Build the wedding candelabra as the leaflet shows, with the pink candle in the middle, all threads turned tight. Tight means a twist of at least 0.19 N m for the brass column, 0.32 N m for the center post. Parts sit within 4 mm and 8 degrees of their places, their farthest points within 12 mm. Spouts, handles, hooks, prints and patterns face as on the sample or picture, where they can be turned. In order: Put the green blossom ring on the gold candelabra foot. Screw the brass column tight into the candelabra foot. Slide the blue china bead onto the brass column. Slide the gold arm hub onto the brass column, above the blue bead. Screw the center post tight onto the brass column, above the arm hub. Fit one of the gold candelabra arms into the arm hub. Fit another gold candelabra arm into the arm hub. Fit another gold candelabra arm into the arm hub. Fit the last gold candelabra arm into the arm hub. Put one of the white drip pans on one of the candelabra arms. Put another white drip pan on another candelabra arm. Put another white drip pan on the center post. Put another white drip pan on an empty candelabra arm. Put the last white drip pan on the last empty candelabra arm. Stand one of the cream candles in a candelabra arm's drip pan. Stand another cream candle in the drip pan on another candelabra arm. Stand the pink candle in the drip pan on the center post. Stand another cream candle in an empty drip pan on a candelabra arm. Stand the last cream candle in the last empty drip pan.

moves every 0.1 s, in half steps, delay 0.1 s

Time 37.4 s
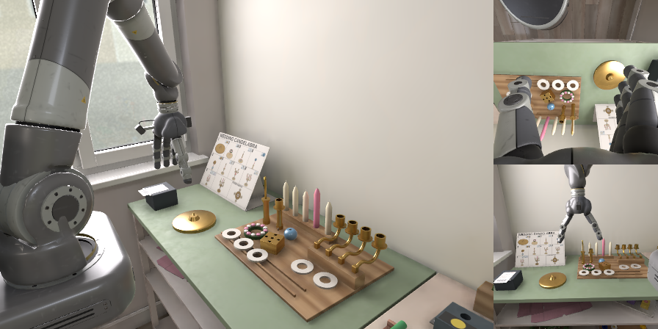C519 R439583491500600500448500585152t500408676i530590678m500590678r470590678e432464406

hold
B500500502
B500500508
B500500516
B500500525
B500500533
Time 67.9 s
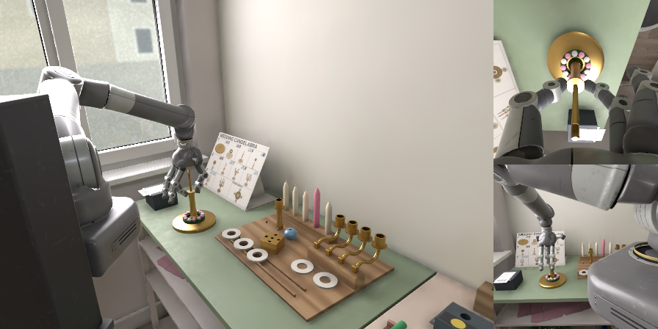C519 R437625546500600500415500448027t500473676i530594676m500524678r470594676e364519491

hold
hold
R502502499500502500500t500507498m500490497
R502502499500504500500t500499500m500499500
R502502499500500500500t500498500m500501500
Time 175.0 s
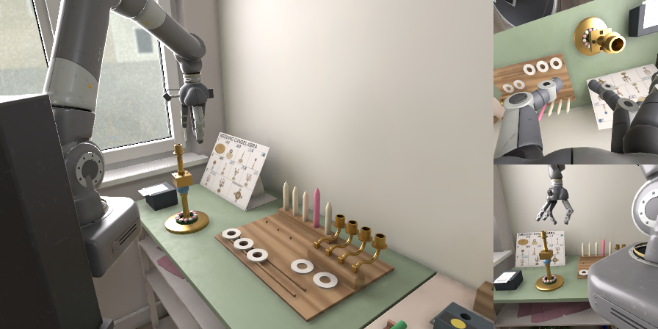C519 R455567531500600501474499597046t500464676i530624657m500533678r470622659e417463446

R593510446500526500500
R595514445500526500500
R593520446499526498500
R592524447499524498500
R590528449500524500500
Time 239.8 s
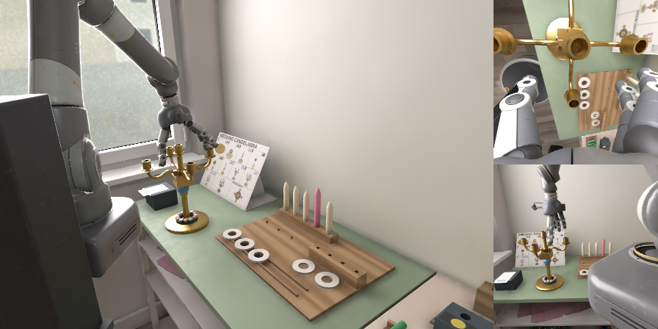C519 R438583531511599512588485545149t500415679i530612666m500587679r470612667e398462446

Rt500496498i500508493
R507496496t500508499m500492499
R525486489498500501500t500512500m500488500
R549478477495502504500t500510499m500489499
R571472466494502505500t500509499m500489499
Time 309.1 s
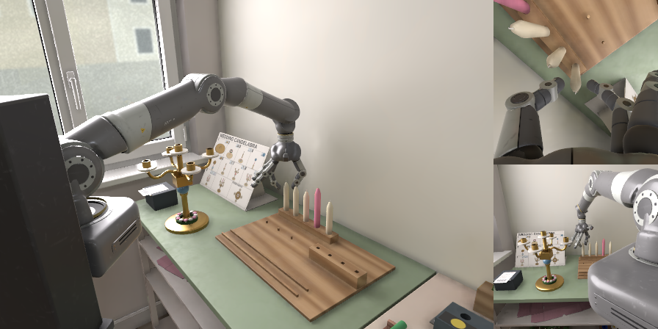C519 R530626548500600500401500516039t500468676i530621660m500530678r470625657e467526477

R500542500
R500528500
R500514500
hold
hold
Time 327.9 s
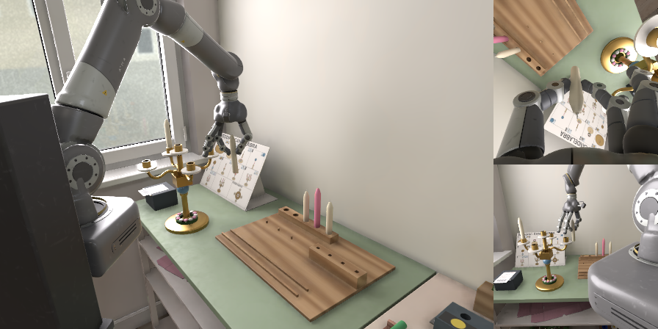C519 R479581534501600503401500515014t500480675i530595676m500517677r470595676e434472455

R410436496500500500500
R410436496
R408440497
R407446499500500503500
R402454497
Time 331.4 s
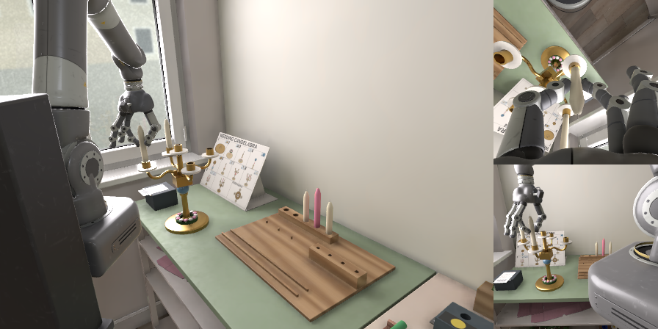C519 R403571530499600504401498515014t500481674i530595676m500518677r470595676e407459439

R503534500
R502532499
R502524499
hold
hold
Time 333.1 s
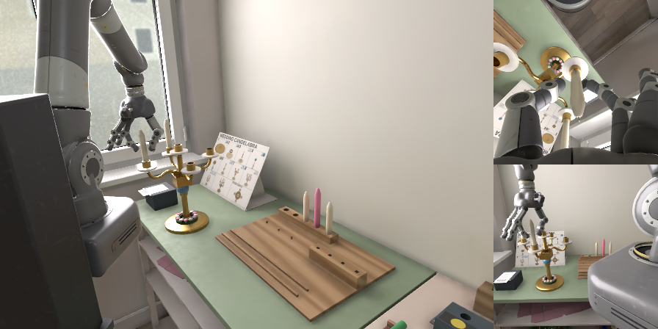C519 R404574530499600503401498516038t500469675i530612666m500530678r470612667e407460440

Ri500509493
Rr500503497
Ri500502498r500502498
Rr500502498
R500496500i500501499r500504496
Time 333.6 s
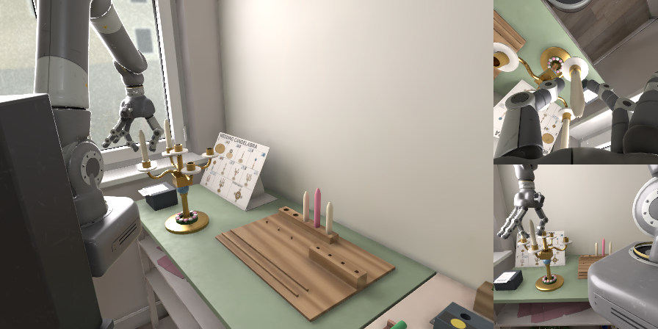C519 R404574530499600503401498516039t500468676i530623658m500530678r470622660e407460440

R500480500i500504496
R500458500i500504496
R500436500
R502422499
R502416499i500503497
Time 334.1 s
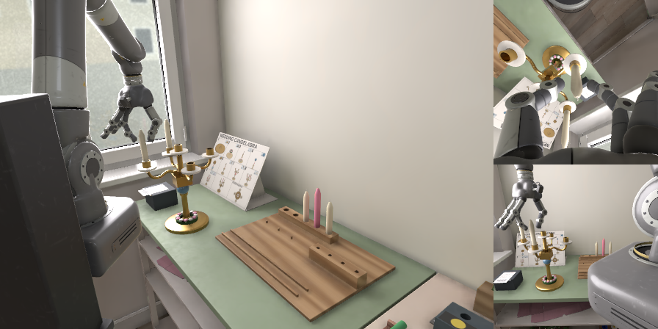C519 R404564530499600504401498515039t500468676i530622660m500530678r470622659e407459437

R507418499i500503497
R539436496
R573460493
R594492490497502500500i500503497
R599518489
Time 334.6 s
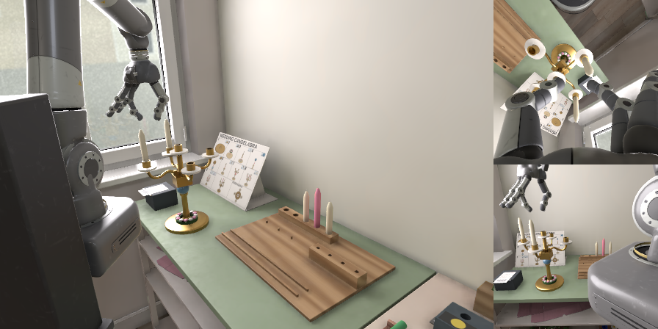C519 R414547529499600504401498516039t500468676i530621660m500530678r470622659e407457430

R599534489499502498500
R599538489i500503497
R597538488499502498500
R597536488499504498500i500503497
R596536489i500503497
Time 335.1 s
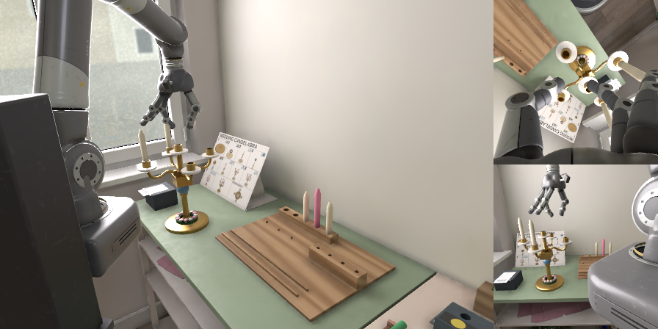C519 R442556526499600502402499517039t500468676i530619662m500530678r470622659e413458434

R597536488i500506494
R597538488500502500500i500507494
R596538489
R597536490500502497500i500505496
R597536488500504497500i500502498
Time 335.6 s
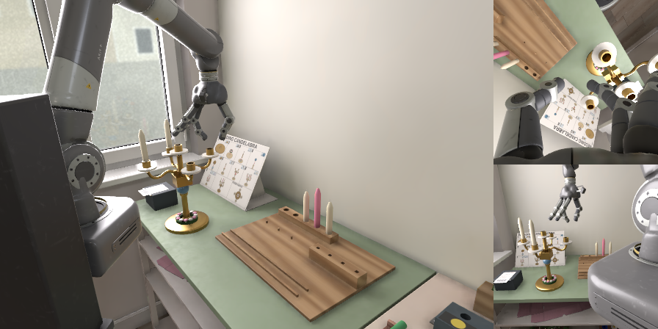C519 R469566523499600501402499519039t500468676i530623658m500530678r470622659e422462441

R596536489i500501499
R596536489
R597536488500502500500
R597536488
R596536489500502497500
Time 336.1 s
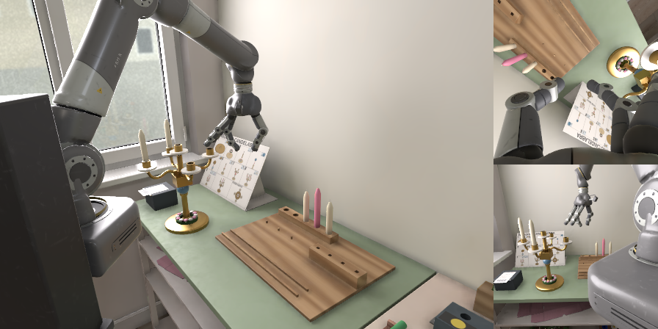C519 R496576519499600501402499521039t500468676i530624657m500530678r470622659e435469449

R596536489500502497500
R596536489
R597538488500502497500
R597538488500504497500
R596536489
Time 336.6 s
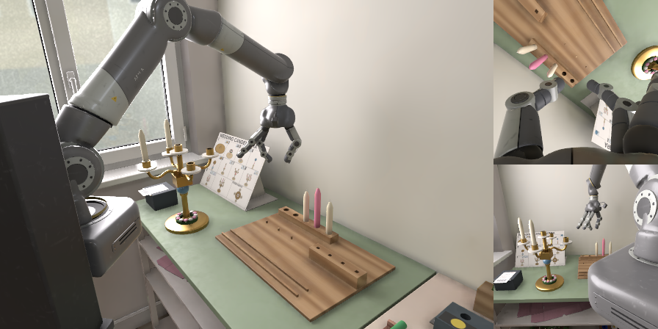C519 R523587516500600500403500523039t500468676i530624657m500530678r470622659e451481455

R596538489
R596540489500502500500
R587544491
R573546493500502497500
R547538494
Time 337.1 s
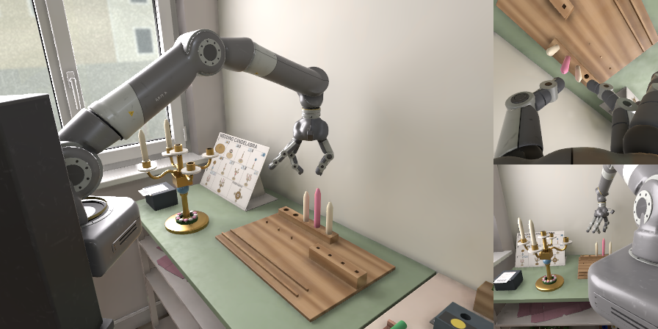C519 R548598513499600500403499525039t500468676i530624657m500530678r470622659e469501459

R526528496
R510514499
R501504502
hold
hold
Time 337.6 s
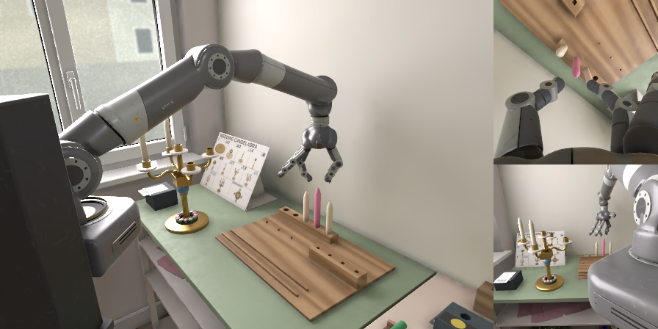C519 R553603513500600500403500525039t500468676i530624657m500530678r470622659e474509459

hold
hold
R500516500
R500534500
R500554500
R499564498
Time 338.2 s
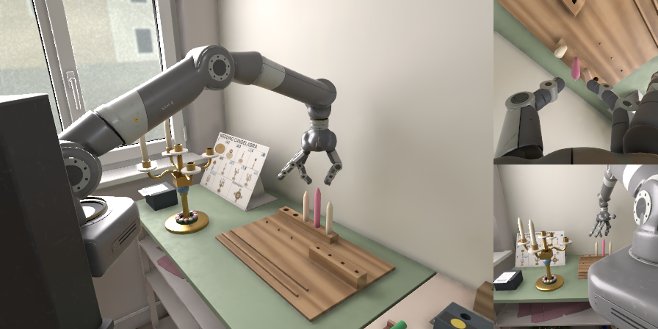C519 R553607513500600500403500526039t500468676i530624657m500530678r470622659e474510460

R499568498
R500566500e508532512
R500556500
R500542500
R502528499
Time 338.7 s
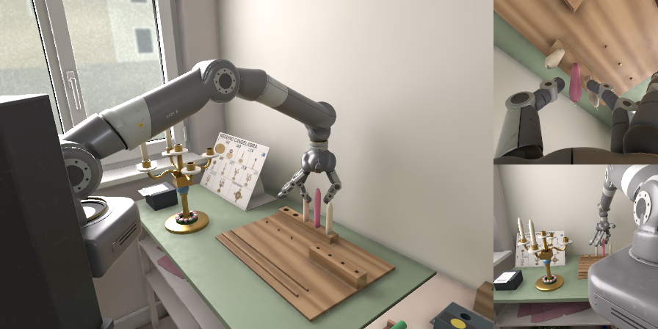C519 R553624513500600500403500526039t500468676i530624657m500530678r470622659e477518462

R500522500
hold
hold
hold
R500500500t500504500m500496500r500503497
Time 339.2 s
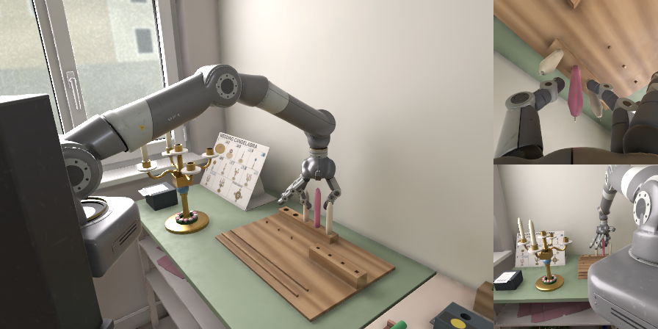C519 R553629513500600500403500525039t500468676i530624657m500530678r470622659e477521462

Rt500505500m500495500
Rt500505500
Rt500505500m500495500r500503497
Rt500505500m500495500
Rt500505500m500495500
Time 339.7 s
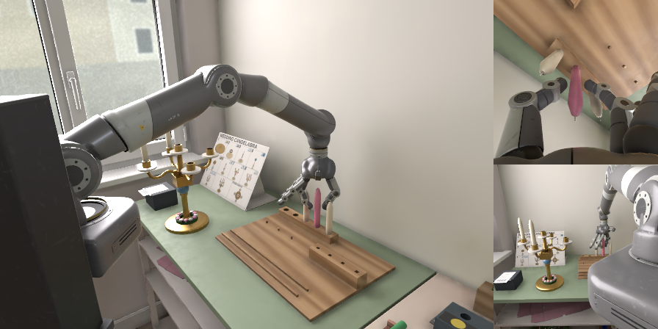C519 R553629513500600500403500525028t500473676i530624657m500525678r470621660e478521462

Rt500505500m500495500
Rt500505500m500495500
Rt500502500m500499500
Rt500510496i500498502m500483493r500502498
Rt500521490i500494505m500467483r500499501
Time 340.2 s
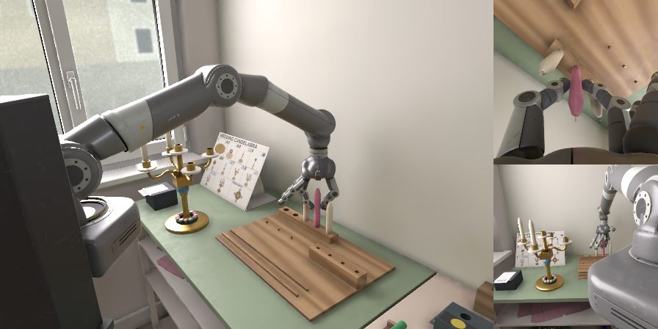C519 R553629513500600500403500525018t500478676i530624657m500520678r470621661e478521462

Rt500530484i500493506m500456473r500495504
Rt500529485i500492506m500457474r500493505
Ri500492506m500456474r500493506
Ri500492506r500492505
Ri500492505r500493505
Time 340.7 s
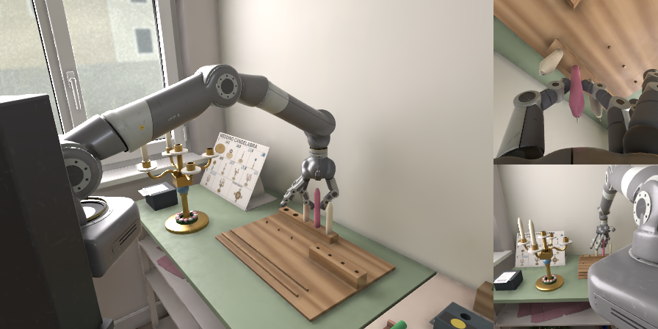C519 R553629513500600500403500525014t500481675i530615665m500518677r470613666e478521462

Ri500492505r500497502
R500496500i500492505
R500484500i500492505
R500468500
R498454501
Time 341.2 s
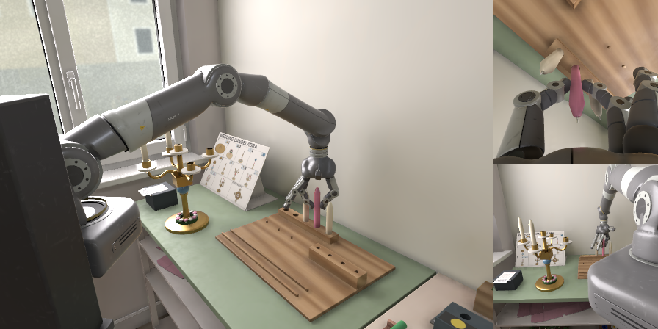C519 R553628513500600500403500525014t500481675i530603673m500518677r470606672e477520462

R496446501
R481436506
R464424510
R444422514
R428428517
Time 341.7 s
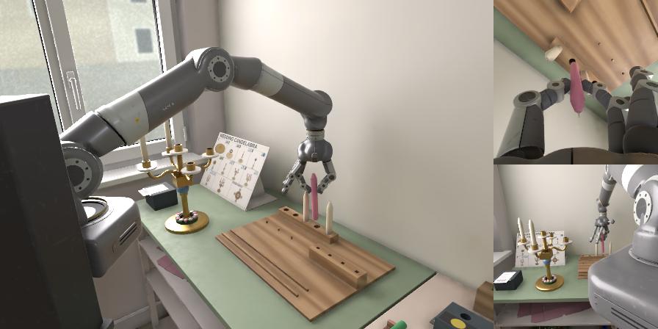C519 R549612514501600500403501525014t500481675i530599675m500518677r470606672e472509461

R417438524
R413444525501500502500
R410448524
R410448524
R410448524
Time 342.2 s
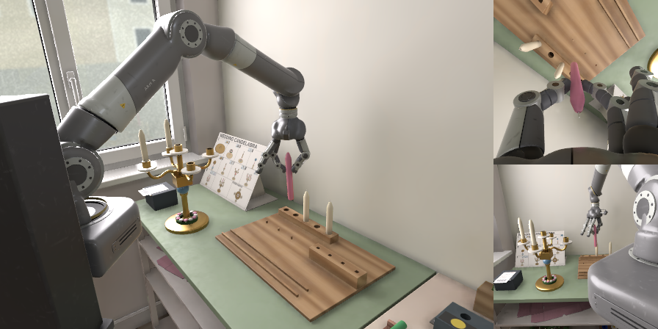C519 R527595520501600501403500525014t500481675i530599675m500518677r470606672e457489459

R410448524
R410448524
R410448524
R412450523500500503500
R412450523e447470490
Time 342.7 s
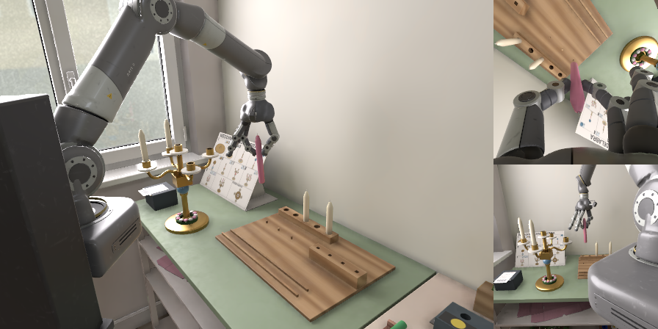C519 R502581527501600501403500525014t500481675i530599675m500518677r470606672e441476456

R410450524
R409448526
R410448524
R413448525501500502500
R413450525
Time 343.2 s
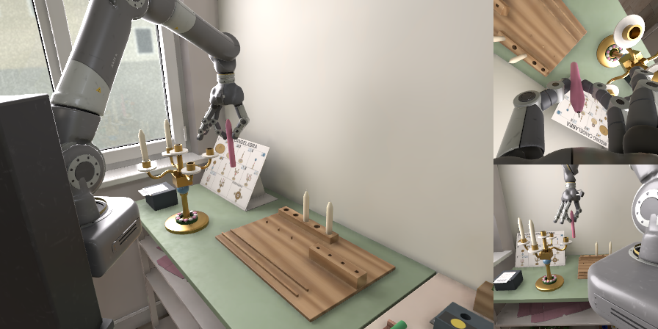C519 R477567533500600502403500526014t500481675i530599675m500518677r470606672e428468452

R410450524
R410450524
R412450523
R410450524
R410452524
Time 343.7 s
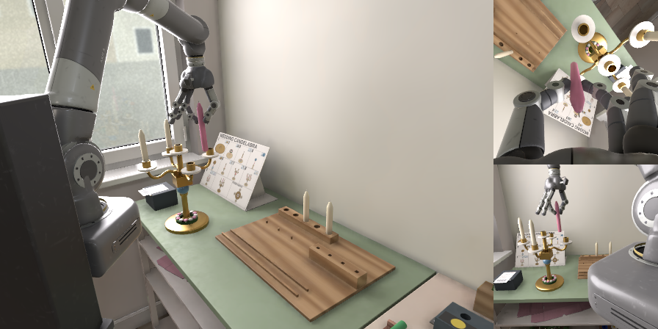C519 R452553540500600502403499526014t500481675i530599675m500518677r470606672e418464448

R413462525501500502500
R423476521
R451500513
R478518505
R496518501
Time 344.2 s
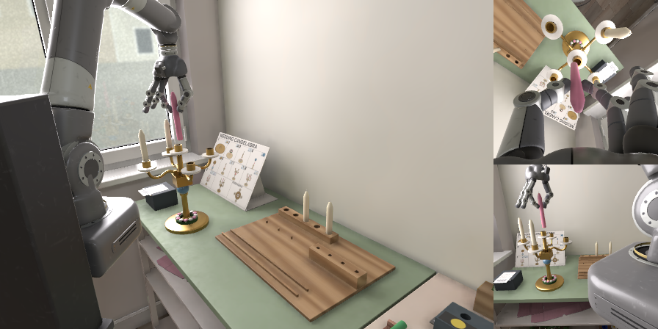C519 R431545545500600503403499526014t500481675i530599675m500518677r470606672e413463447

R500508500
hold
hold
hold
R502502499500500503500
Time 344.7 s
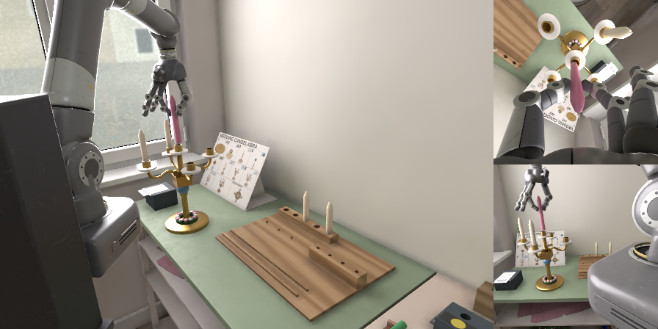C519 R431547546499600503403498526014t500481675i530599675m500518677r470606672e413464448

R502504499500500506500
R503508500500500506500
R501510502498500504500
R500512500
R500510500
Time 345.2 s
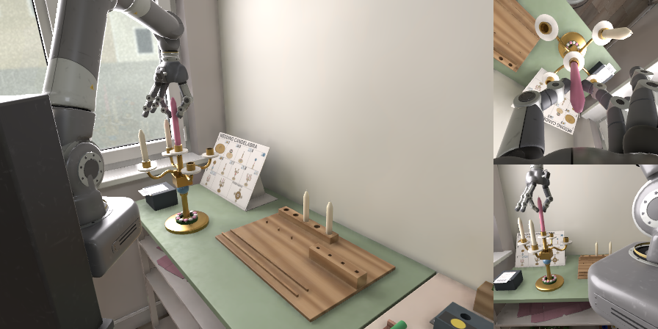C519 R431550546495600502403495526014t500481675i530599675m500518677r470606672e414464449

hold
R500504497
R500504500
hold
R500506500
R500512500
R500520500
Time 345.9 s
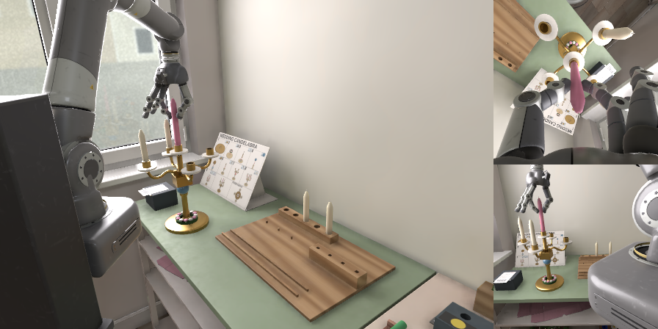C519 R431550546495600502403495526014t500481674i530599675m500518677r470606672e414464449

R500530500
R502534499
R502538499
R502542499
R503542500
